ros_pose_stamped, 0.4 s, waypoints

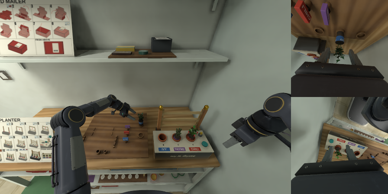R 274 -358 332, 15 7 -99, -43 90 0, 41. L 614 87 133, 0 -71 -71, 100 1 -1, 63. Base. Camera 60 -1 720, 81 -1 -59, -1 -100 0
right_pose: {position: {x: 0.2741, y: -0.3579, z: 0.3321}, orientation: {x: -0.219, y: 0.972, z: 0.018, w: 0.082}}
right_gripper: {position: 0.0415}
left_pose: {position: {x: 0.6142, y: 0.0867, z: 0.1330}, orientation: {x: 0.649, y: 0.657, z: -0.273, w: 0.270}}
left_gripper: {position: 0.0626}
base: {forward: 0.0000, left: 0.0000, turn_left: 0.000}

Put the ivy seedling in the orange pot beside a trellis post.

right_pose: {position: {x: 0.2740, y: -0.3580, z: 0.3321}, orientation: {x: -0.219, y: 0.972, z: 0.018, w: 0.082}}
left_pose: {position: {x: 0.6144, y: 0.0329, z: 0.0790}, orientation: {x: 0.649, y: 0.657, z: -0.273, w: 0.270}}
